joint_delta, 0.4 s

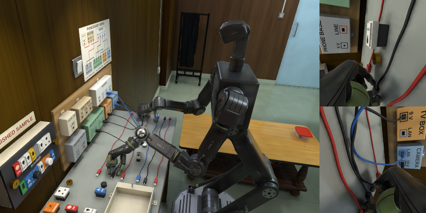R joints 20 14 -33 100 -26 -85 6, 517 -225 13, 10 -66 -74, 99 16 -1, 12, tips 15 27 124, 15 66 125, 6 43 74, -10 41 66, -21 39 60. L joints 17 13 -16 96 -30 -78 -1, 528 330 13, 0 70 -71, -100 0 -1, 12, tips 15 -27 125, 16 -66 125, 6 -43 75, -10 -40 66, -21 -39 59. Torso joints 420. Base. Camera 215 1097 794, 13 -88 -46, -98 -17 5

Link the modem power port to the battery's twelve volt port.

R500500500500500500500492t500505500i500495500m500500500r500500500l500500500 L500501501500501501500491t500493500i500505500m500500500r500500500l500500499 B500500500
